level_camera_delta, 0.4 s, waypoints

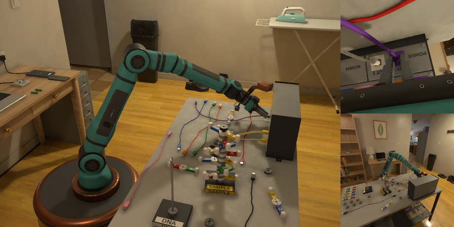R 492 842 1482, 79 56 -26, 31 0 95, 15. Base. Camera 897, -1 49 87, 100 2 0

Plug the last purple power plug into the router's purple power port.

R497497501500500501509 B500500500
